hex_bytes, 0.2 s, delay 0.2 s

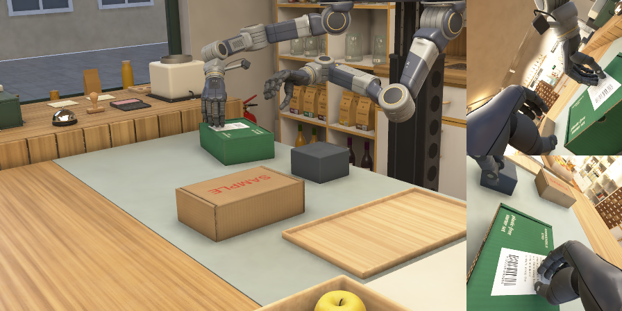R -62 444 1874, 0 100 0, -4 0 -100, 12, tips 15 33 124, 21 60 125, 4 60 125, -12 61 122, -27 63 109. L 112 377 1845, -40 68 -61, 71 65 25, 42, tips 14 -18 124, 21 -75 125, 4 -75 125, -13 -75 122, -28 -78 109. Base. Camera 1338, -1 28 96, 100 5 0

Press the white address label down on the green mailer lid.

7F780273E800800800DBE8027E9804800800800800800800800800800800800800800800800800800800908800800800800800800800800800800800800800800800800800800
